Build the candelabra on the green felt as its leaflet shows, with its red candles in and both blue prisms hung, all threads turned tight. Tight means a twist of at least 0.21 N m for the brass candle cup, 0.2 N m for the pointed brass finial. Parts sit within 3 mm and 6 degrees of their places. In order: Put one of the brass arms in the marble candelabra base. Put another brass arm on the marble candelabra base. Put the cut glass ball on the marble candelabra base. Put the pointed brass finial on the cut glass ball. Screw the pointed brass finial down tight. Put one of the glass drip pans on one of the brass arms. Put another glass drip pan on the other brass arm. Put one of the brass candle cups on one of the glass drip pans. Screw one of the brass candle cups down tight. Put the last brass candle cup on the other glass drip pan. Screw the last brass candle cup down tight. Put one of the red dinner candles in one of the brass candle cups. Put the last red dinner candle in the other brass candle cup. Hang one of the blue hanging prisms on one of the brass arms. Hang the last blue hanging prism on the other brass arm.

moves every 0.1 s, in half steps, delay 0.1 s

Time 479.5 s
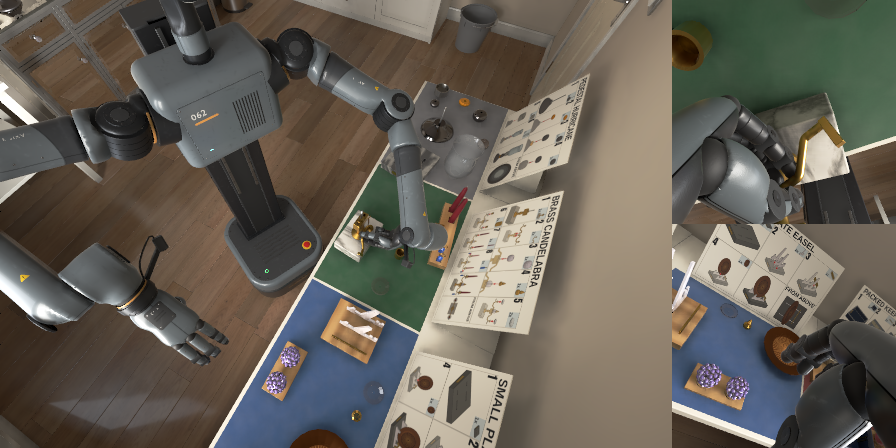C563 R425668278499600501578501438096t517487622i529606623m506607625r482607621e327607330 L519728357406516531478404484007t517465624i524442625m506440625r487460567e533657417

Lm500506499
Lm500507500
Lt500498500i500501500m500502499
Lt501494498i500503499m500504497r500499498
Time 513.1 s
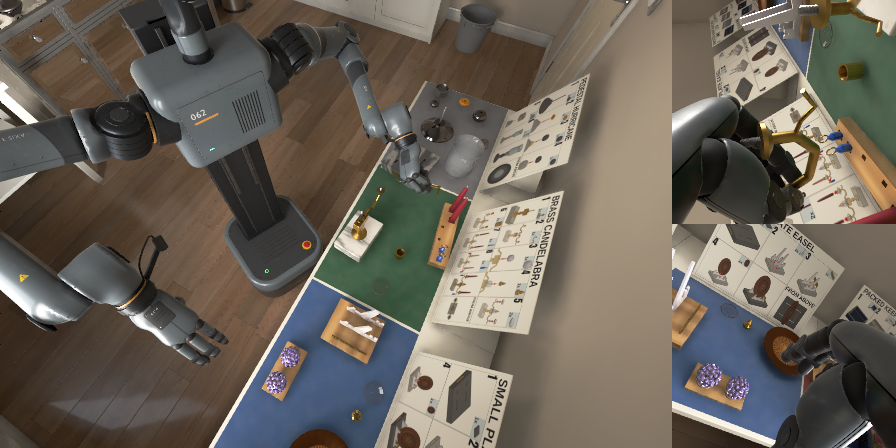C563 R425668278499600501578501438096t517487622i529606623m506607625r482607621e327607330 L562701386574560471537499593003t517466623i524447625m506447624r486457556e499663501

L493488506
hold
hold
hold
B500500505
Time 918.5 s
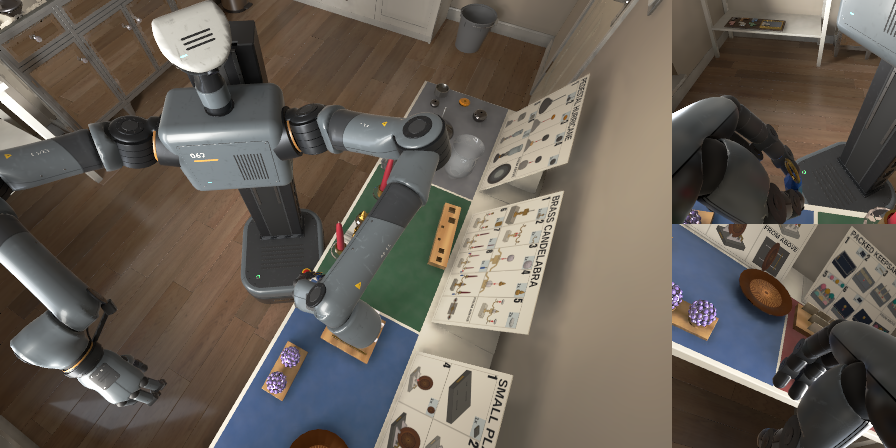C563 R393693255500600501576500435038t517520623i526574625m506574625r487540566e319627338 L485683307513582555599488494003t517468623i525441625m506455564r486457556e536616353

L498554519501538503500e485516470
L498554519501536503500e485516470
L498554519502536501500
L500556520502536501500
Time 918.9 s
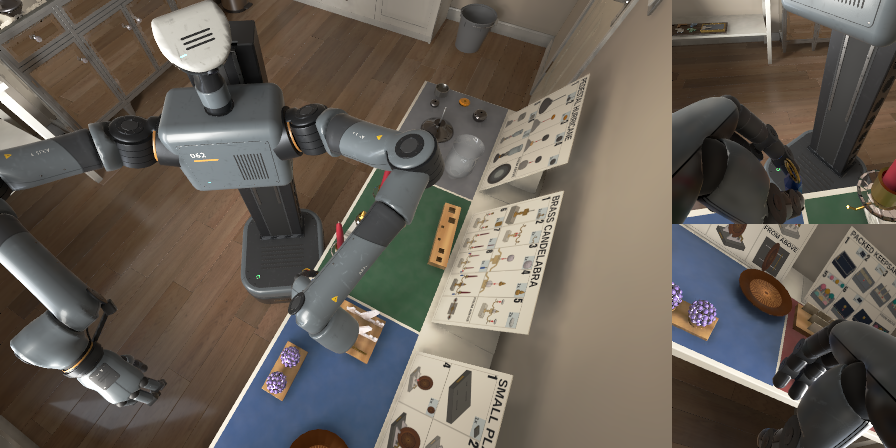C563 R393693255500600501576500435038t517520623i526574625m506574625r487540566e319626338 L486696311527582550594489466003t517468623i525441625m506455564r486457556e533620346

L500556520502536501500
L501554518501536503500
L499552517501536503500e482516477
L498552519502534501500e478514475
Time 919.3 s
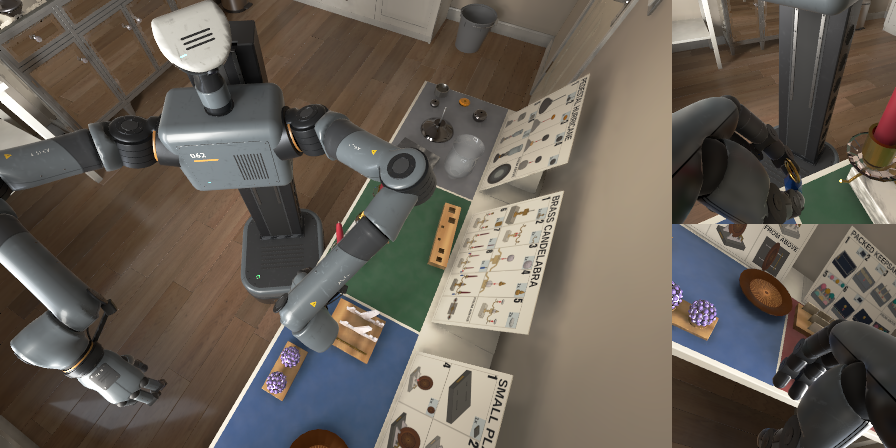C563 R393693255500600501576500435038t517520623i526574625m506574625r487540566e319627338 L486708315539582542581491442003t517468623i525441625m506455564r486457556e529625340

L501546518500530500500
L505540519500526500500
L512534523500518500500
L518530525500510500500
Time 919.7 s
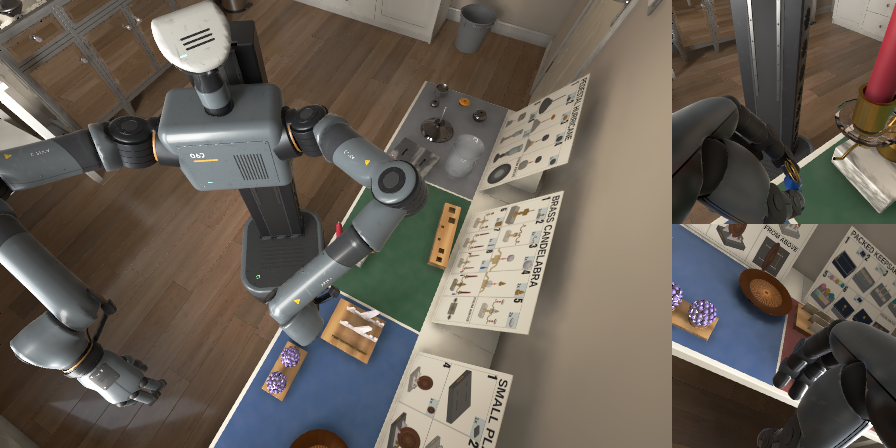C563 R393693255500600501576500435038t517520623i526574625m506574625r487540566e319627338 L487718319547581533566492426003t517468623i525441625m506455564r486457556e526629336

L520522524
L517514520499502502500
L511506511
hold
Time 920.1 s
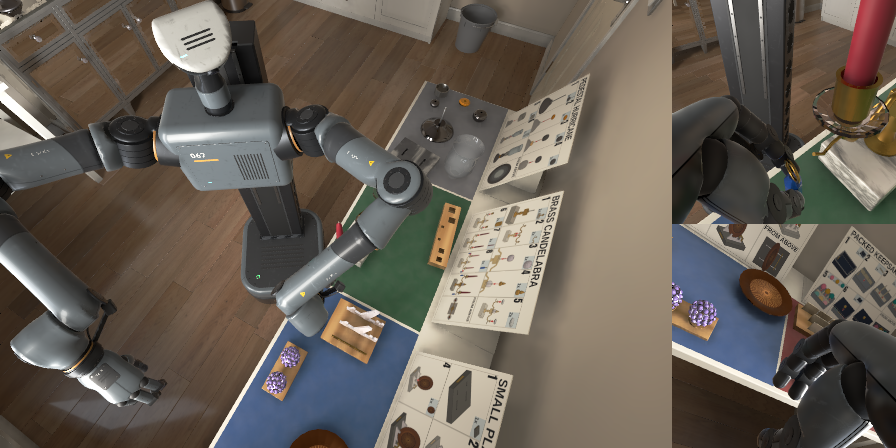C563 R393693255500600501576500435038t517520623i526574625m506574625r487540566e319627338 L491722324548582531564492424003t517468623i525441625m506455564r486457556e529630337

hold
hold
hold
L502500501500498500500
L501500503499496502500
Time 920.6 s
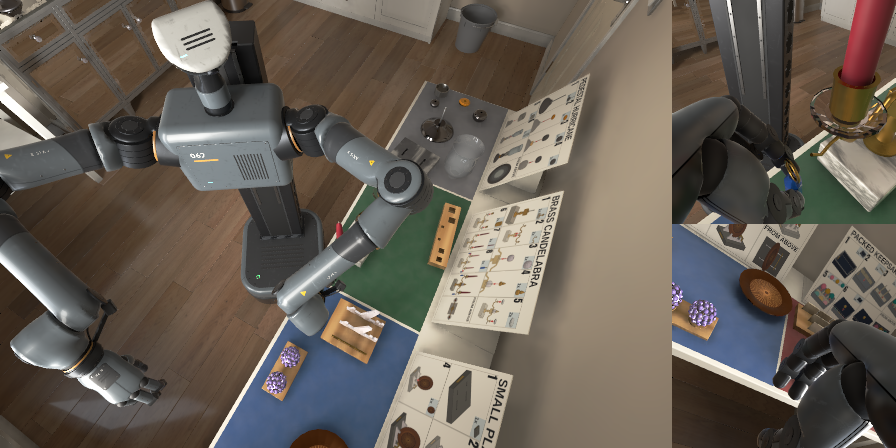C563 R393693255500600501576500435038t517520623i526574625m506574625r487540566e319627338 L491722324548582531564492424003t517468623i525441625m506455564r486457556e529630338

L503498503499494502500
L505498504500494504500
L504498506500494504500
L504500506498492504500
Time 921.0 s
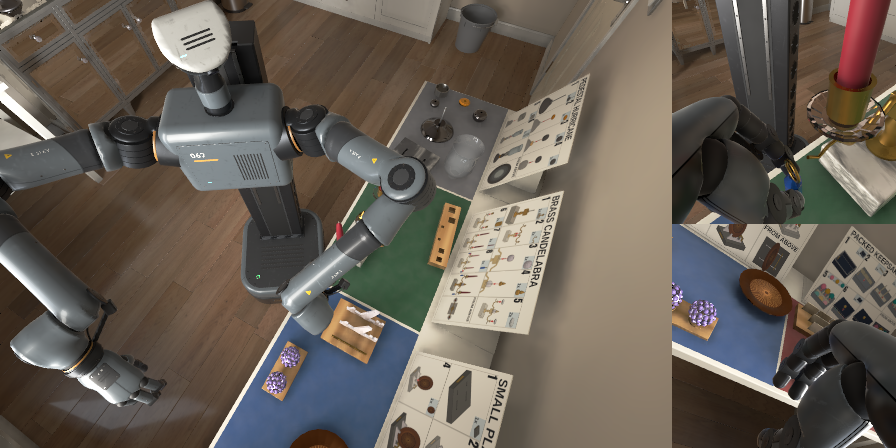C563 R393693255500600501576500435038t517520623i526574625m506574625r487540566e319627338 L492722325545583533567493426003t517468623i525441625m506455564r486457556e531630339

L505500509498494504500
L508498512e508490512
L510500513499498502500
L510502513
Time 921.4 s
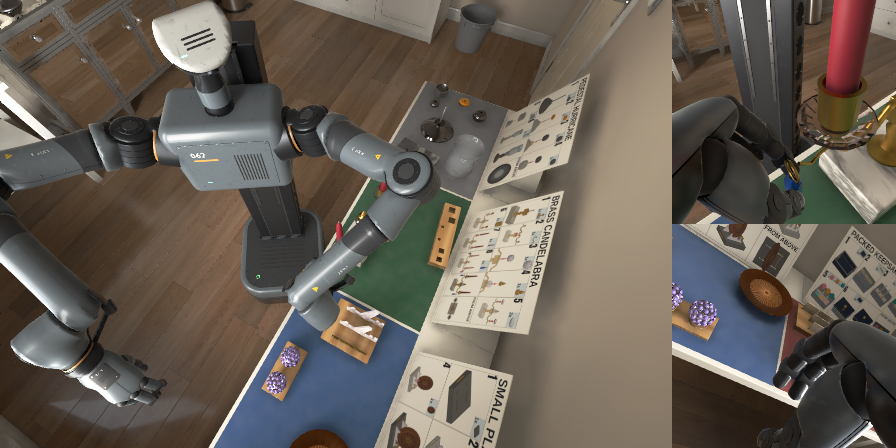C563 R393693256500600501576500435038t517520623i526574625m506574625r487540566e319627338 L493722327542584534570494429003t517468623i525441625m506455564r486457556e533629342

L508504512
L507504509
L507506509
L505508509
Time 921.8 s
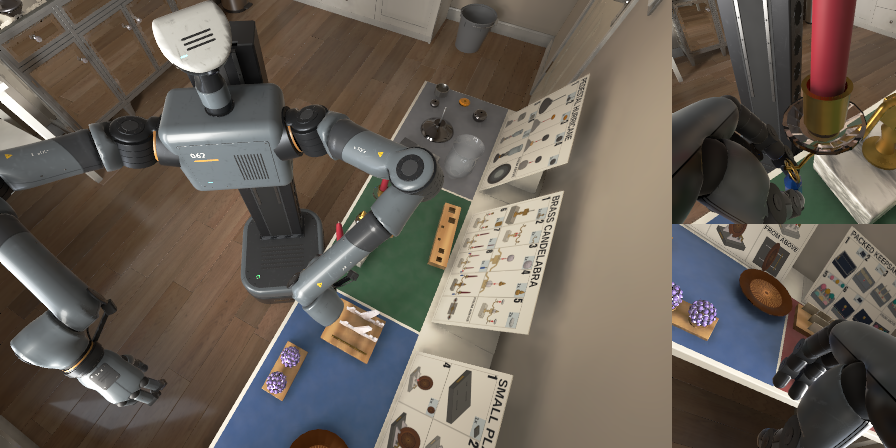C563 R393693255500600501576500435038t517520623i526574625m506574625r487540566e319627338 L494723329541585534571494429003t517468623i525441625m506455564r486457556e535629344

L503506508
L502506505
L502506501
L502506501
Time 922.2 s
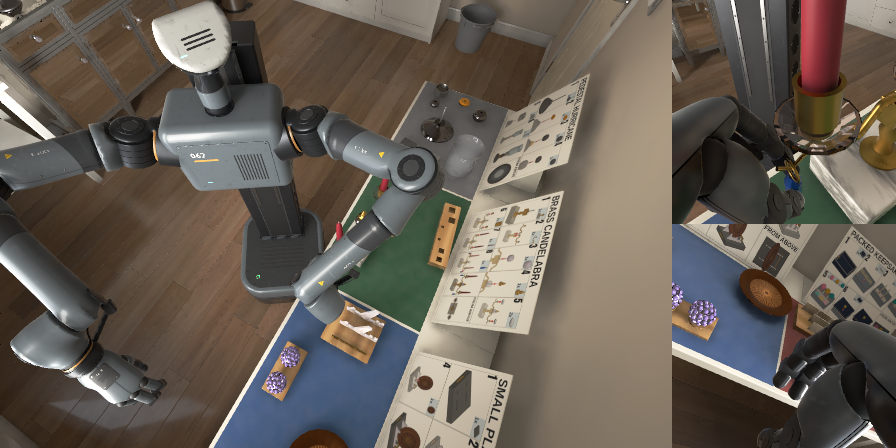C563 R393693256500600501576500435038t517520623i526574625m506574625r487540566e319627338 L495725331541584534570494429003t517468623i525441625m506455564r486457556e535630345

hold
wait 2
Lt501496500i500504499
Lt500501500i500501500
Li500499500
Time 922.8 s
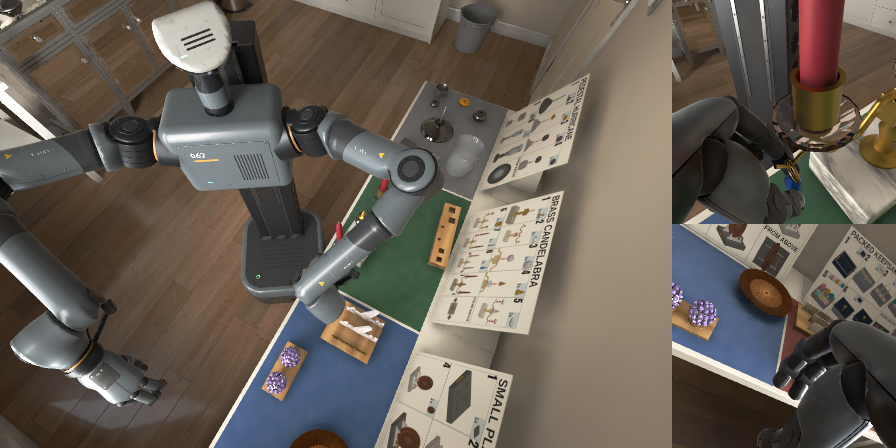C563 R393693256500600501576500435038t517520623i526574625m506574625r487540566e319627338 L495725331541584534570494429003t517468623i525441625m506455564r486457556e536630344

Lt500502500i500498500
Lt500502500i500498500
Lt500503500i500497500
Lt500504500i500495500m500501504r500501504
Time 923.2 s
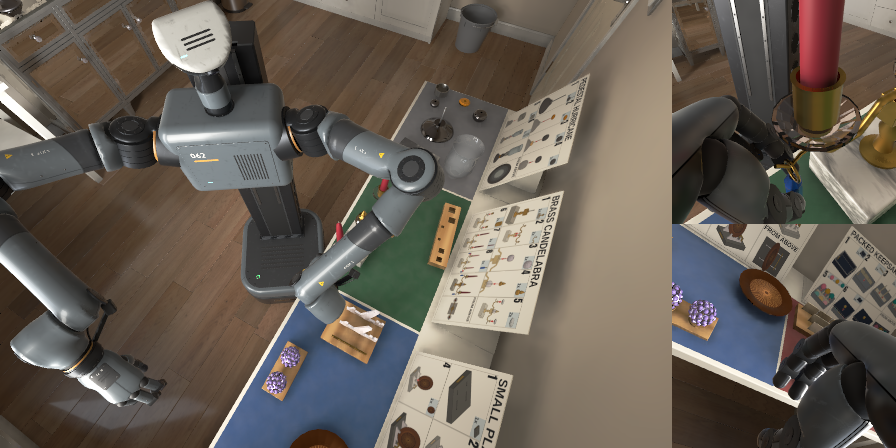C563 R393693255500600501576500435038t517520623i526574625m506574625r487540566e319627338 L495725331541585534570494429007t516470623i525439625m506455564r486457556e536630344

Lt500502500m500500506r500501505
Lm500500506r500501505
Lt501501500m500500506r500501505
Lm500501505r500501505
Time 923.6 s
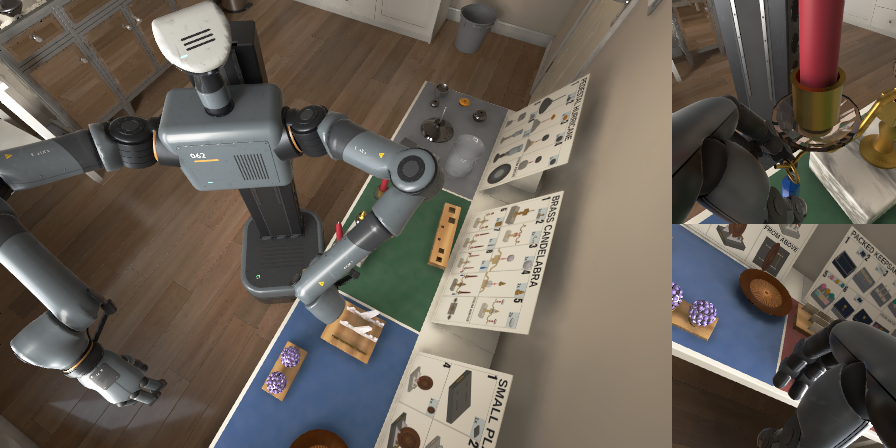C563 R393693255500600501576500435038t517520623i526574625m506574625r487540566e319627338 L495725331541585534570494429012t516473623i525434625m506456569r487458561e536630345

Lm500501504r500501504
hold
Lm500500501r500500501
Lr500500501
L497494497t500505500i501495500
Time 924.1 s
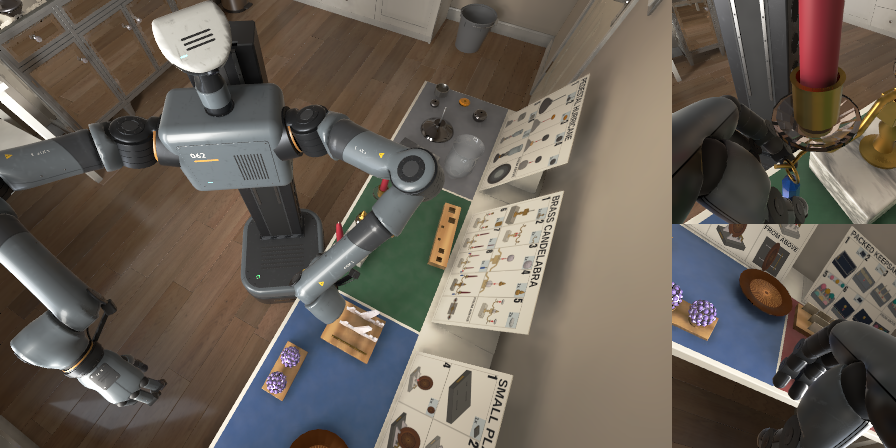C563 R393693255500600501576500435038t517520623i526574625m506574625r487540566e319627338 L495725331541585534570494429012t517474623i525434625m506457574r487460566e536630344

L491482492t500508500i501492500
L484468487
L477456483
L471446477e482478490
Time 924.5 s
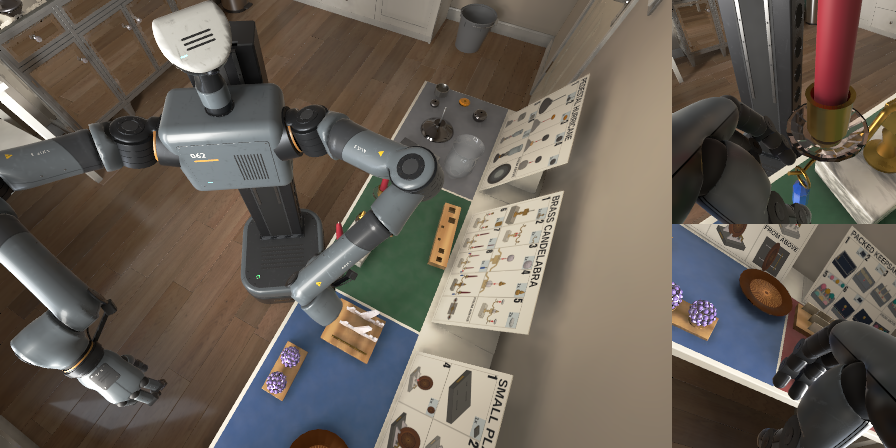C563 R393693255500600501576500435038t517520623i526574625m506574625r487540566e319627338 L493720328541585534570494429023t517481623i526426625m506457575r487460567e535629344

L466442472e478476486
L460436466e473478482
L455428459e469478480
L452424455e464478478
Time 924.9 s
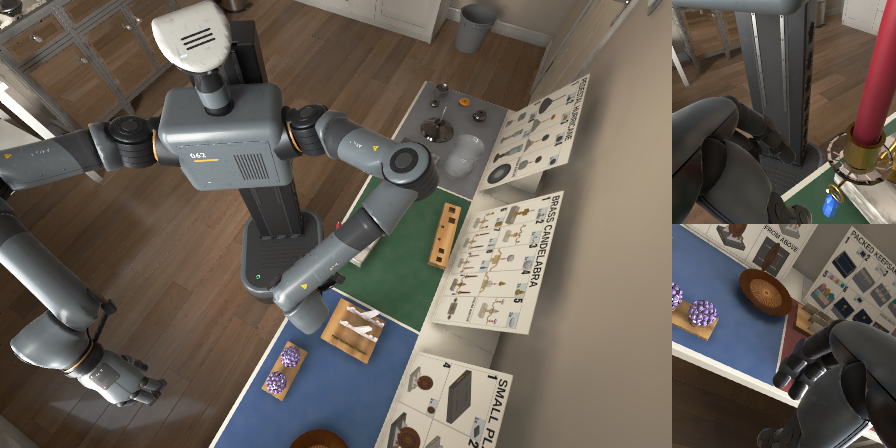C563 R393693256500600501576500435038t517520623i526574625m506574625r487540566e319627338 L485707321541585534570494429024t517481623i526426625m506457575r487460567e531624342

L450422455e460480476
L450422455e458480476
L454426456e457482477
L457436462e459486478
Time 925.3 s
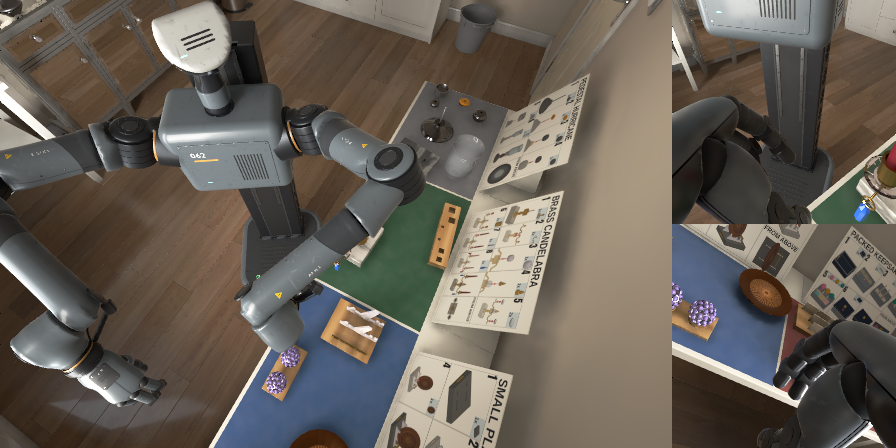C563 R393693255500600501576500435038t517520623i526574625m506574625r487540566e319627339 L474689311541585534570495429024t517481623i526426625m506457575r487460567e522619337

L466446468501500498500e464488482
L473458476
L481470483
L489482491
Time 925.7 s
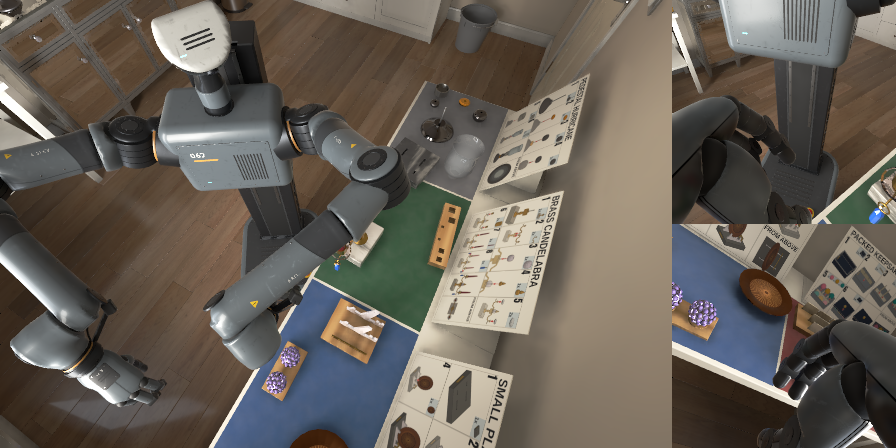C563 R393693255500600501576500435038t517520623i526574625m506574625r487540566e319627338 L467678304541584534570494429024t517481623i526426625m506457575r487460567e515616333

hold
hold
hold
hold
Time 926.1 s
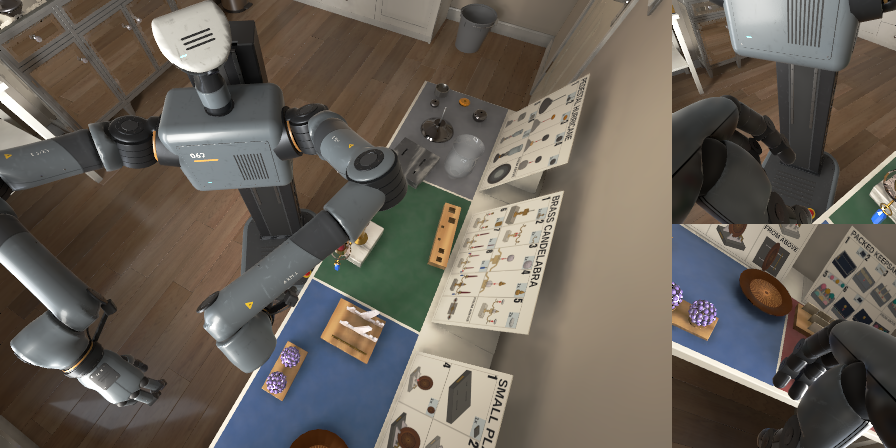C563 R393693255500600501576500435038t517520623i526574625m506574625r487540566e319627338 L466677304541584534570494429024t517481623i526426625m506457575r487460567e513616333

hold
hold
hold
hold
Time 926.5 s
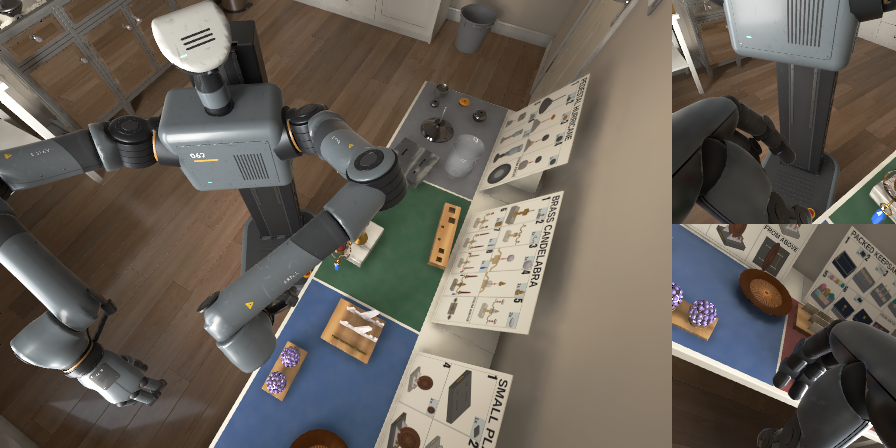C563 R393693255500600501576500435038t517520623i526574625m506574625r487540566e319627338 L466677304541584534570494429024t517481623i526426625m506457575r487460567e513616333

hold
